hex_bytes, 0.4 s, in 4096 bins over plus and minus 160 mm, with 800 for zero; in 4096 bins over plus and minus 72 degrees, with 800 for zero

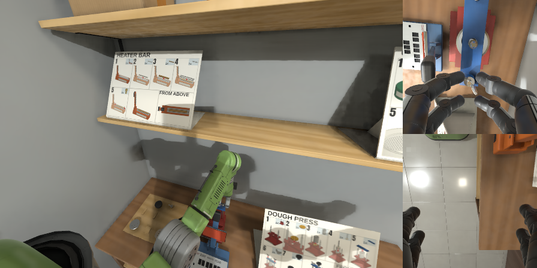R 609 627 -98, 0 100 0, 29 0 96, 126, tips 18 -74 147, 18 74 147, -18 74 147, -18 -74 147. L 106 606 408, 0 100 1, 24 -1 97, 14, tips 18 15 146, 18 -15 146, -18 -15 146, -18 14 147. Base. Camera 860, 0 49 87, 100 0 0

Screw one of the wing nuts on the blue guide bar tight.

8008008008008008000008008008008008008008008008008008008008037F58068048012B8E42800800800800800800800800800800800800800800800
